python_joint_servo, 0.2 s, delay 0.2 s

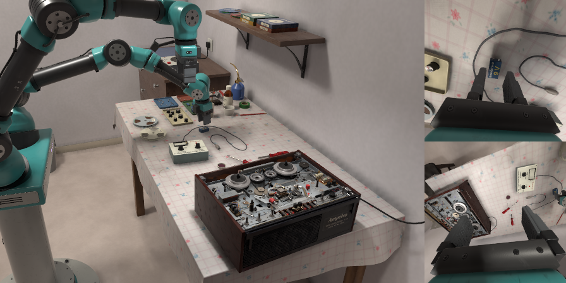R joints -16 31 75 -20 80 20, 662 -224 429, 0 0 -100, 0 100 0, 94. L joints -6 69 57 -30 53 41, 843 188 61, 13 5 -99, 31 -95 -1, 35. Camera 390 -1438 825, 26 85 -46, 96 -28 2
right.servo_j([-0.272, 0.536, 1.315, -0.342, 1.399, 0.349])
right.gripper.move(0.094)
left.servo_j([-0.108, 1.201, 0.986, -0.517, 0.930, 0.711])
left.gripper.move(0.035)

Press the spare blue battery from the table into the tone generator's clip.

left.servo_j([-0.091, 1.246, 0.984, -0.531, 0.886, 0.725])
